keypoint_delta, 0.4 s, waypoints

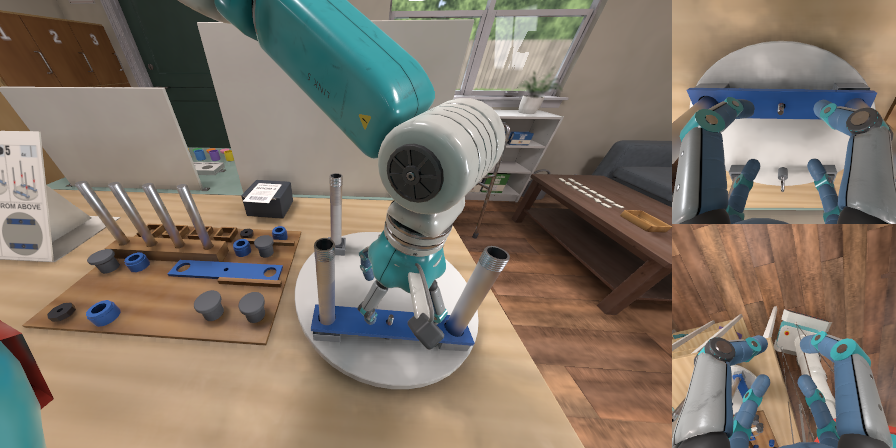R 459 -16 -110, 0 100 0, -88 0 -48, 46, tips 0 -30 123, 30 0 123, 0 30 123, -30 0 123. L 81 270 199, 2 99 15, -76 11 -64, 77, tips 0 46 123, 45 0 123, 0 -45 123, -45 0 123. Base. Head 32 36. Camera 1176, 0 59 81, 100 0 0

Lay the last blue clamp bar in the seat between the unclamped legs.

R500500500503500502496500498t500500500i500500500m500500500r500500500 L486449520520498517484501487t500487500i488500500m500512500r512500500 B500500500
